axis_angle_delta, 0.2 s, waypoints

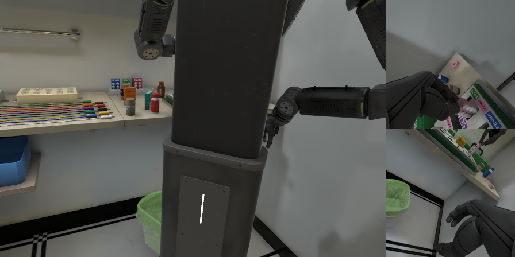R 259 -101 768, 0 0 -100, 91 42 0, 38, tips 13 14 104, 20 65 105, 6 65 105, -8 34 55, -18 33 50. L 515 100 915, 10 14 -98, -74 67 2, 0, tips 13 -31 105, 21 -42 105, 7 -42 105, -8 -36 47, -18 -35 43. Base. Camera -613 -113 1107, 89 30 -35, 34 -94 7

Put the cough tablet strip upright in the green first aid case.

right position: 0.0 0.0 0.0; gripper: 3.9; thumb: 0.0 0.0 0.0; index: 0.0 0.0 0.0; middle: 0.0 0.0 0.0; ring: 0.0 0.0 0.0; little: 0.0 0.0 0.0
left position: 0.2 0.2 -0.4; rotation: -0.73 0.68 0.00 2.1; gripper: 0.1; thumb: 0.2 -1.4 -0.5; index: -0.1 0.2 -0.1; middle: -0.2 0.7 -0.4; ring: 0.0 0.0 0.0; little: 0.0 0.0 0.0
base: 0.0 0.0 0.0
